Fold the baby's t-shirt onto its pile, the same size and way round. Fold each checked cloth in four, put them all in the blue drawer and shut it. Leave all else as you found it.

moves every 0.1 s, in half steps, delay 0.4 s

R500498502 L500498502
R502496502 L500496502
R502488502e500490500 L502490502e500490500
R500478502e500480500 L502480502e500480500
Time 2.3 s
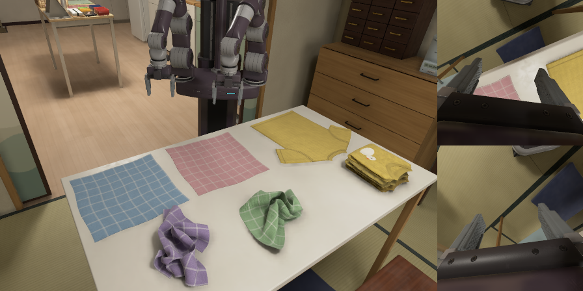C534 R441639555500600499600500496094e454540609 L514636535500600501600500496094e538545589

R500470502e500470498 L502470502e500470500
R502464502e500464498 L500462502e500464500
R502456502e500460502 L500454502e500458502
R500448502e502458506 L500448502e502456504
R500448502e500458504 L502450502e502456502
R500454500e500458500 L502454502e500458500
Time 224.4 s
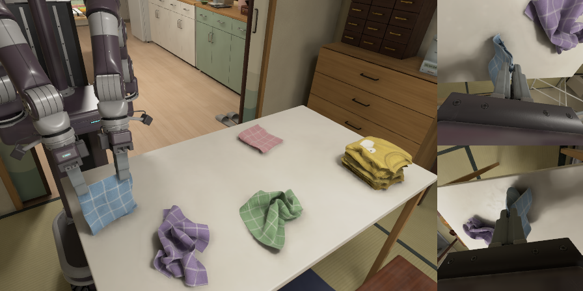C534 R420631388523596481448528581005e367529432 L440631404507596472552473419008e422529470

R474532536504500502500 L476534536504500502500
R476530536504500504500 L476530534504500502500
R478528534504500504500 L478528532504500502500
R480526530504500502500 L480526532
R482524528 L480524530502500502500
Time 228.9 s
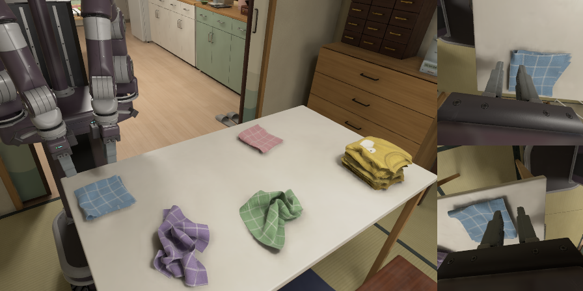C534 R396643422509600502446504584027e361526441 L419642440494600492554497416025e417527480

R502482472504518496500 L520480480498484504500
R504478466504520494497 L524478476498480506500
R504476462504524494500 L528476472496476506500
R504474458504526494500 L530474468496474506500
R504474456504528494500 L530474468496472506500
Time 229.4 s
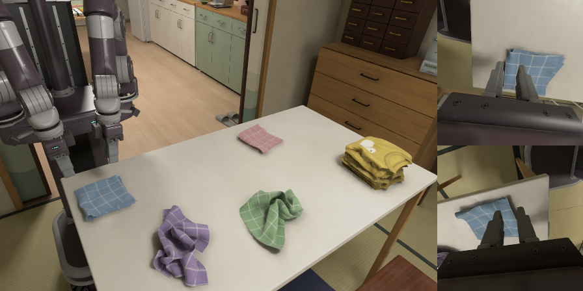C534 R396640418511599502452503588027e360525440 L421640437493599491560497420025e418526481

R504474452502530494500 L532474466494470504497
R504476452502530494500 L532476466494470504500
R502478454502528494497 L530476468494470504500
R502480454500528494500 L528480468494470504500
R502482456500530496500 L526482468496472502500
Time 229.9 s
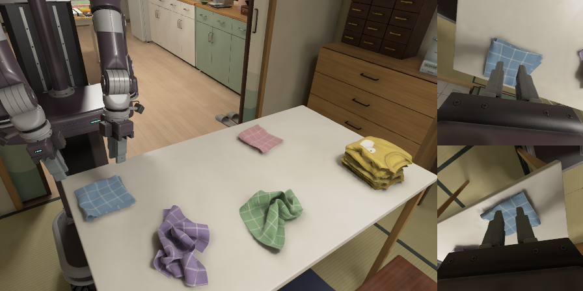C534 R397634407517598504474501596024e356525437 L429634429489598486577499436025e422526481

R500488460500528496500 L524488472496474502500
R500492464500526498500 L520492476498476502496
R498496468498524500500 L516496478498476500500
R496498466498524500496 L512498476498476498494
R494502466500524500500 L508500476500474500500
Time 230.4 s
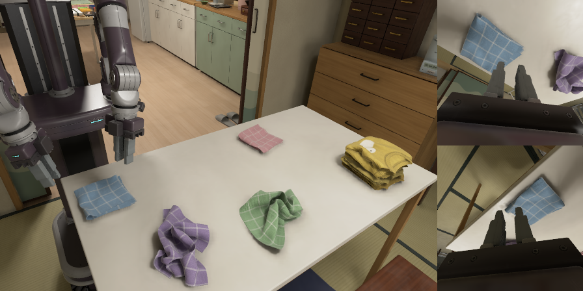C534 R398628394523597500501500600021e354525434 L437628419491597479592500460022e424526479

R494502466500526500497 L506502474500474500500
R494504466498528502500 L504504472500474500500
R492504466498528502497 L502504472500472500494
R492504468500528502500 L500504472500472500500
R492506468500528502500 L500504472500472500500
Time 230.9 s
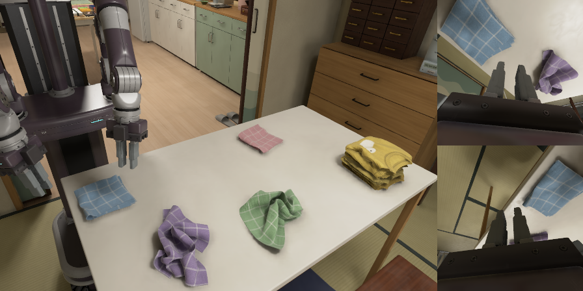C534 R397628383523597494528499596014e354527429 L442628411496597476599500485017e425529474

R492506468500526502500 L498506472500474500500
R492506468500526502497 L498506472500474500497
R492504472500524500500 L496506474500476500500
R492504474500522500500 L494506476502478500500
R492504476500522502500 L496504480502478500500
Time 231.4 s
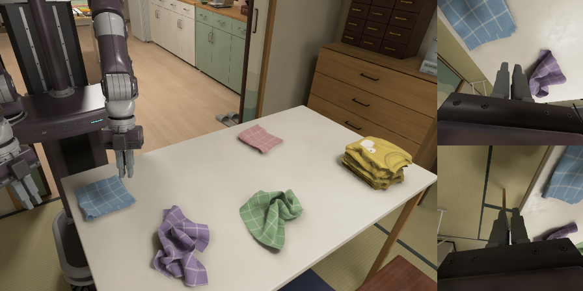C534 R396630374520597489550500587011e355529425 L442629404502597477600500509010e425531469

R494504480500520502495 L496504482500480500495
R496504484500516500500 L496504484500484500500
R496502488498512500500 L496502488500488500500
R496502492498508502500 L496500492498492500500
R498500496500504502500 L498500496498496500500
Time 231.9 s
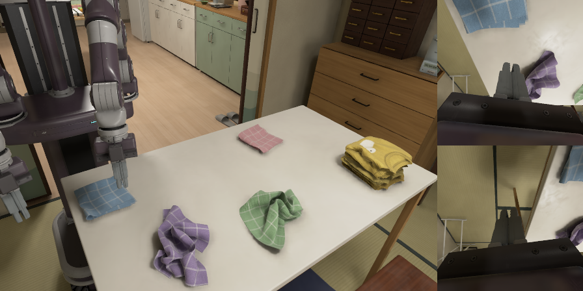C534 R393631366516598486568500573005e356532421 L441631397507598480595500532004e424536463

R500498500500502500500 L500500500500498502500
hold
R500498502 L500498502500500500500
hold
hold
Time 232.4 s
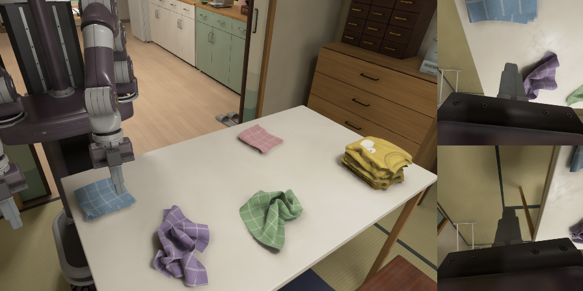C534 R393633362513598484575500566000e357534419 L440632393509598481591500541000e423538460

R500490502e502492498 L500490502e500492498
R500474502e502476498 L500474502e500476498
R500458502e500462498 L500458504e500462498
R498448502e500456500 L498450504e500456500
R498442502e498452502 L500442502e500454502
R500448502e500454500 L500448502e500456500
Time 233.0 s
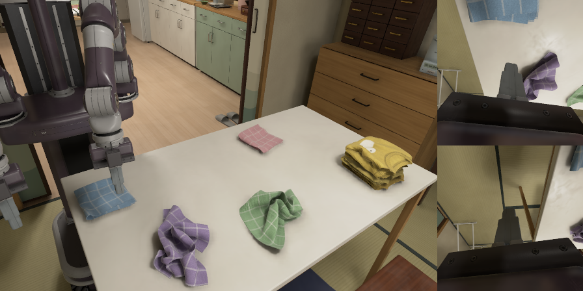C534 R393632362514598484576500565000e357533419 L441632393509598481591500542000e423537460

R500454502e502458498 L500454502e500456498
R500456502e502458498 L500456500e500458498
R500458502e502460496 L500460502e500460496
R500470502e504466492 L500470502e502464494
R500486502e504482494 L500484502
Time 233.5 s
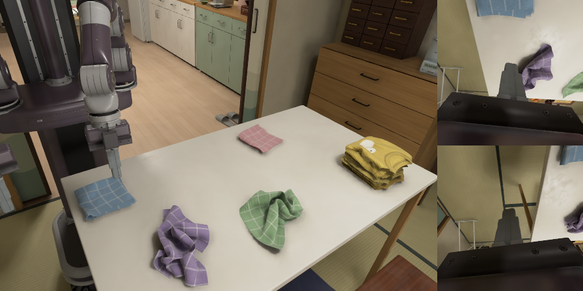C534 R392619362514598484576500565000e357521419 L440619393509598481591500542000e423525461

R500496502
hold
hold
hold
hold
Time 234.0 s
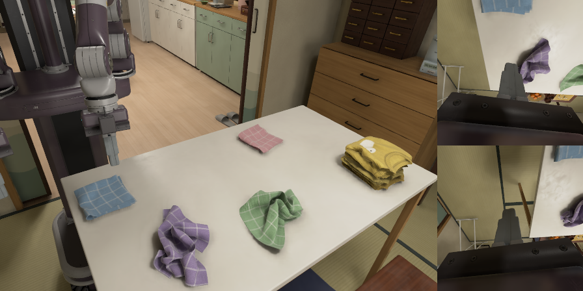C534 R393610362514598484576500565000e357511419 L441610393509598481591500542000e423515460

B501507500
B503519500
B505532500
B506544501
B508553501
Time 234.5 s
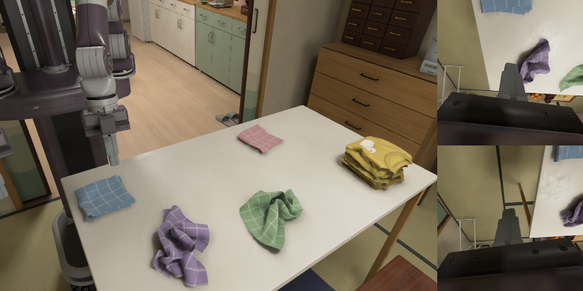C534 R393610362514598484576500565000e357511419 L441610393509598481591500542000e423515460

B509557501
B509559501
B508556501
B507550501
B506540501
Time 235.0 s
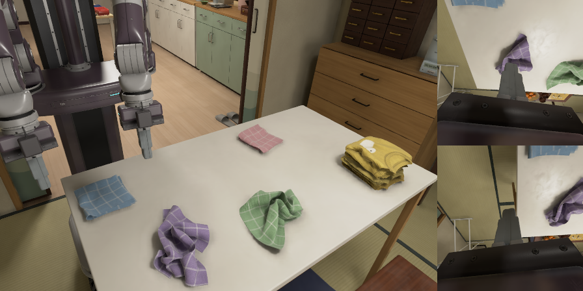C534 R414610371514598484576500566000e375511427 L462610402509598481591500542000e441515468

B504528500
B502514500
hold
hold
hold
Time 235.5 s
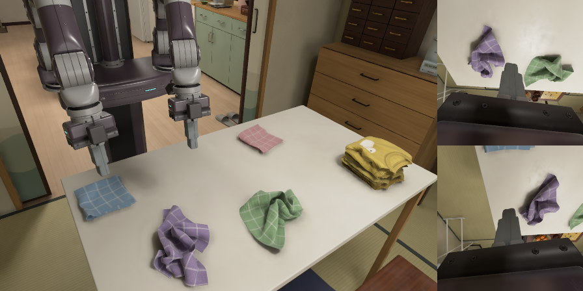C534 R440610383513598484575501566000e401511438 L487610414508598481591501542000e467515480

hold
hold
hold
hold
hold
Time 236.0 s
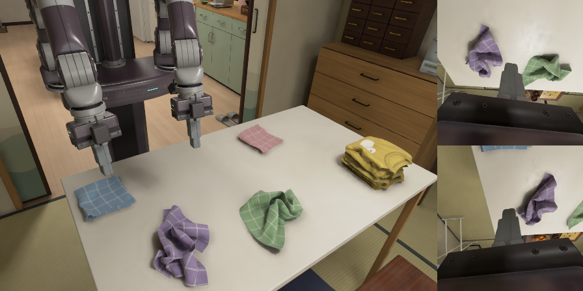C534 R440610383514598484575500566000e405511440 L488610414509598481591500542000e470515481

R502500504500498500500 L500498504500502500500
R506504506500494500510 L504500506498504500510
R512508510502488502507 L508500510498508498507
R518512514502484502500 L510500514496510496509
R522518516502480502504 L512500518494514496500
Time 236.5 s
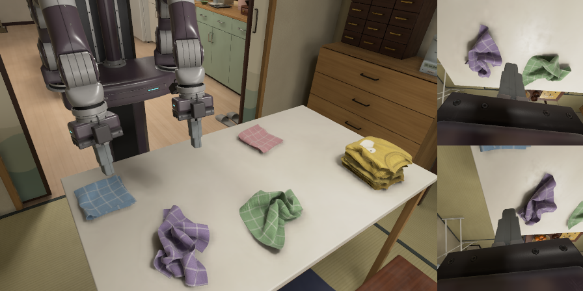C534 R440610383514598484575500566000e405511440 L488610414509598481591500542000e471515481

R524522518502476504507 L514502522494516496506
R526524520504474504500 L518504524494518496500
R530526520504472504504 L520504524494522496506
R532530522504470504500 L522504528492524496500
R532530522502470504504 L522504530492526496506
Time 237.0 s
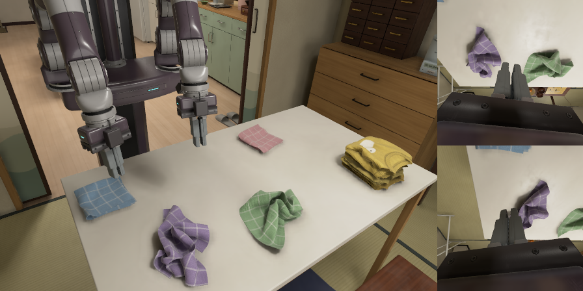C534 R445614386514598488565500576011e407513439 L491611418509597477594499533012e471514484

R530530522502468504500 L522504532490528496500
R528530520502468504503 L522504534490530496506
R526530518502470504500 L524506534490530496500
R524530516502474504500 L526506536490532496507
R522528514500476504500 L524506536490532498500
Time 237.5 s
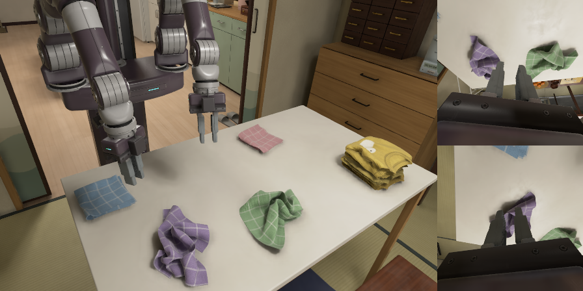C534 R454623391511599495541500591019e414519436 L497612424506595468599498511024e475511489

R516526512500478504503 L522506534490532498506
R512526508500480504500 L522506534490530498500
R510526506500482502500 L520506534490530500505
R510528506500482502500 L518506532490530500500
R510528506500482504503 L518504532490528500505
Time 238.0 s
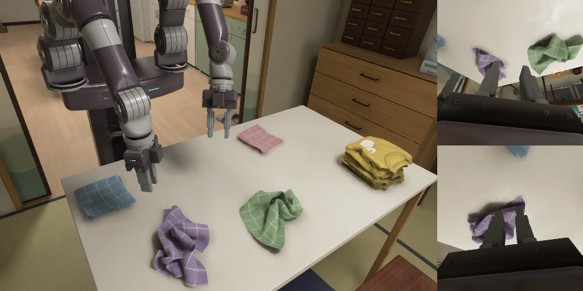C534 R461631395507600499516500599025e422527435 L503614433497590458598496483043e480511497

R510530506500482504500 L518504530492526502500
R508530506500482502500 L516504528492524502504
R506528506498484502500 L512504526494522502500
R506524504498486502500 L510504522494520502500
R506522504500488502500 L510502518496516502500
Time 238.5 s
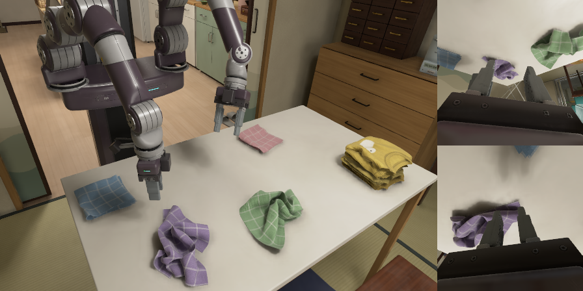C534 R464639397503600500498500600028e426534433 L509616441484586451590493457053e486515504

R504518504500490502500 L506502516496512502503
R502512502500494502500 L504500512498508500500
R500506502498496500500 L500500508498504500500
R498502502 L500500504500502500500
R498500502500500500500
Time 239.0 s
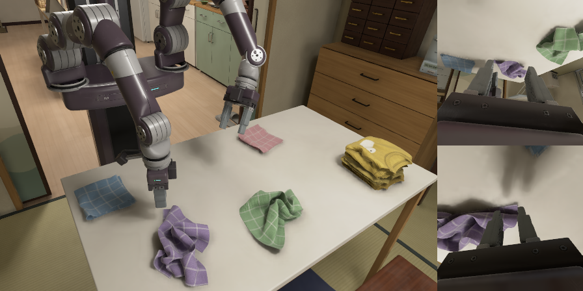C534 R466647398501600500484500599028e430540433 L513617447472582450581492442060e493519506

L498498500
hold
R498498500
hold
R496498500
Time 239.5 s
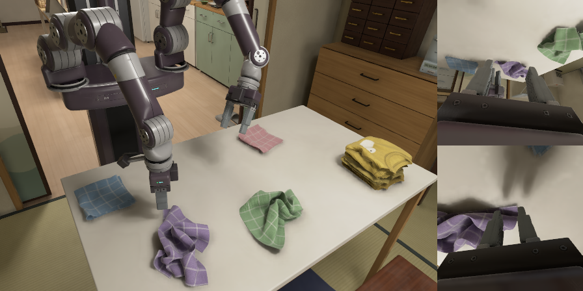C534 R467649398500600500482500598028e431542433 L514618449471582450579492439060e494520507

R496498500
hold
R498498500
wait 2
R498504500
R498512500
R498524500500502500500
R500530500500504500500
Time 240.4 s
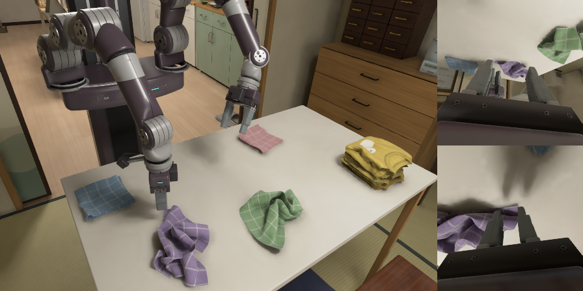C534 R466649398500600500482500598028e431542432 L514618448471582450579492439060e494520507

R500532500
R500532500500502498500
R498526500
R498516500498502500500
R498508502
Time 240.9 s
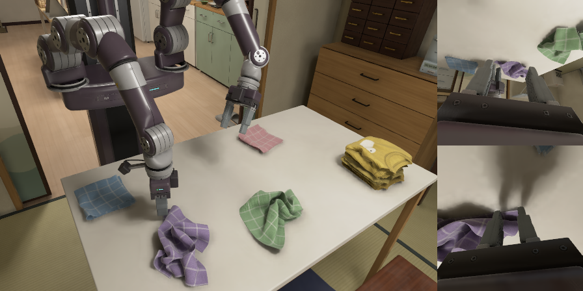C534 R467655397500600500484500599028e432546431 L514618448471582450579492439060e494520507

R498506502500500500503
hold
hold
R496506502502500502497
hold
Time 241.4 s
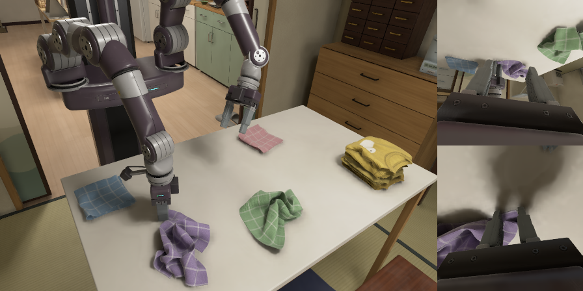C534 R467659397500600499485501599029e433550430 L514617449471582450579492439060e494520507

hold
hold
R496506504502500500497
hold
R496506504502500502494
hold
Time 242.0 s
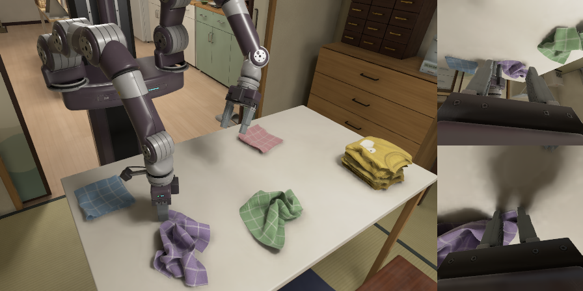C534 R467659397500600499485501599028e433551430 L514618448471582450579492439060e494520506

R494506506502500502494
hold
R494506504502500502496
hold
R494506506502500500497
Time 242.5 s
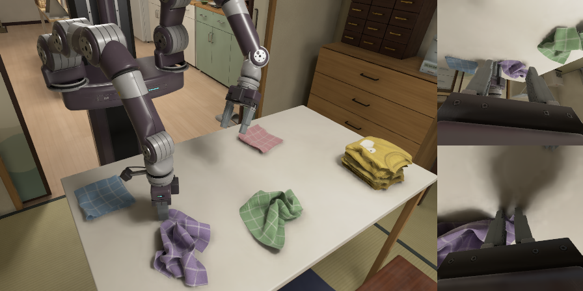C534 R467659397500600499485501599013e433551430 L514618448471582450579492439060e494520507

hold
hold
hold
hold
hold
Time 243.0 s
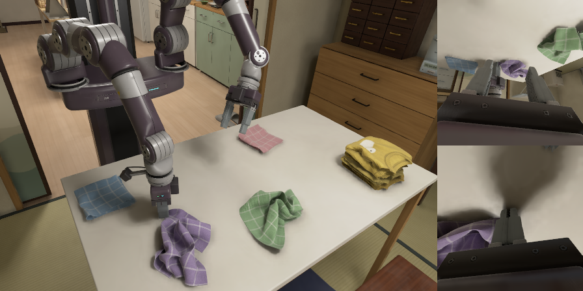C534 R467659397501600499485501599004e433550430 L514618448471582450579492439060e494520507

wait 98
R496498504
R494490504
R496478502500500502500
R496464502498500500500
R496450502498498500500
R494444502498498500500
R496440502496498500500
R496436502496498500500
R494434502496498500500
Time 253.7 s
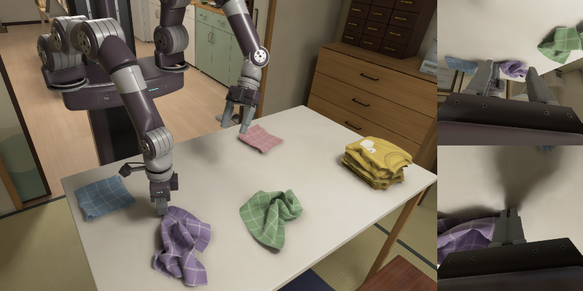C534 R467655397501600499485501599004e432547431 L514618448471582450579492439060e494520507

R494434502496498500500
R496438504496498500500
R496442504496498500500
R494442504496498500500
R496442506496498498500
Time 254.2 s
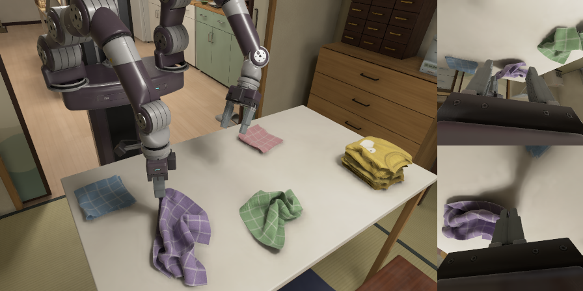C534 R466638398501600495483505598004e428533436 L514618448471582450579492439060e494520507

R494440508494498498500
R494434510490496496500
R492430512488496496500
R490430514488496496500
R490428516488496496500
